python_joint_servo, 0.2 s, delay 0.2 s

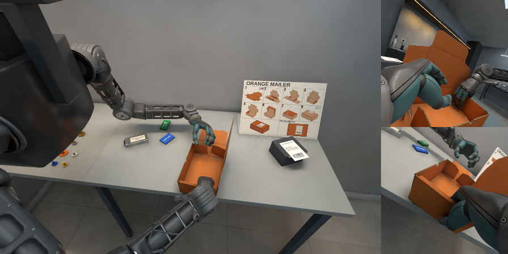R joints 48 30 -73 83 84 -49 -47, 496 -15 876, 0 6 -100, 9 99 6, 3, tips 16 43 123, 19 61 124, 4 60 125, -12 59 120. L joints -2 19 6 89 106 -68 -33, 474 190 974, -9 -92 -38, -88 25 -41, 33, tips 16 -30 122, 21 -74 125, 4 -80 124, -13 -83 121. Torso joints 463. Base. Camera 505 -424 1607, -9 75 -66, 99 10 -2
right.servo_j([0.832, 0.516, -1.277, 1.447, 1.463, -0.847, -0.822])
right.gripper.move(0.003)
right.move_thumb(0.016, 0.043, 0.123)
right.move_index(0.019, 0.061, 0.124)
right.move_middle(0.004, 0.060, 0.125)
right.move_ring(-0.012, 0.059, 0.120)
left.servo_j([-0.041, 0.323, 0.104, 1.559, 1.843, -1.194, -0.584])
left.gripper.move(0.033)
left.move_thumb(0.016, -0.030, 0.122)
left.move_index(0.021, -0.074, 0.125)
left.move_middle(0.004, -0.080, 0.124)
left.move_ring(-0.013, -0.083, 0.121)
torso.move(0.463)
base.move(0.000, 0.000, 0.000)

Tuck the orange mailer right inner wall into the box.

right.servo_j([0.837, 0.483, -1.282, 1.429, 1.444, -0.844, -0.799])
right.gripper.move(0.000)
right.move_thumb(0.020, 0.075, 0.104)
right.move_index(0.020, 0.043, 0.116)
right.move_middle(0.005, 0.047, 0.119)
right.move_ring(-0.012, 0.056, 0.119)
left.servo_j([0.002, 0.375, 0.010, 1.642, 1.722, -1.227, -0.681])
left.gripper.move(0.032)
left.move_thumb(0.015, -0.023, 0.125)
left.move_index(0.021, -0.071, 0.125)
left.move_middle(0.004, -0.071, 0.125)
left.move_ring(-0.013, -0.070, 0.122)
